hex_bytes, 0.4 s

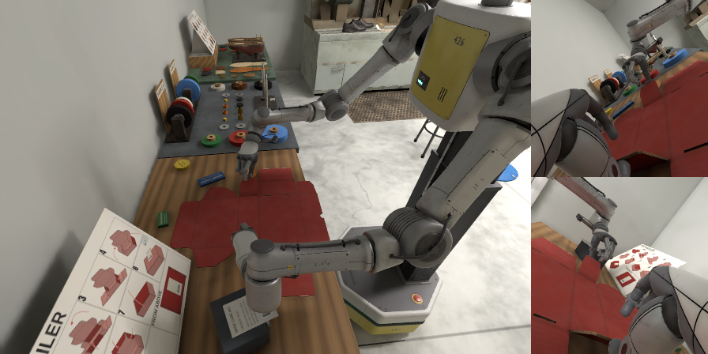R -85 660 753, -13 87 -48, -23 -50 -84, 18, tips 17 30 120, 17 81 123, 7 47 80, -11 43 72. L -71 659 449, -18 87 47, 30 50 -81, 16, tips 17 -31 120, 17 -81 124, 7 -47 80, -11 -44 71. Base. Camera 715, -2 65 76, 100 2 0

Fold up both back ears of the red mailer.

79D69F88AA737F47F5C047EE78581B8008008008008008008008008007A095F890582805800BFA7F0869815800800800800800800800800800800800800
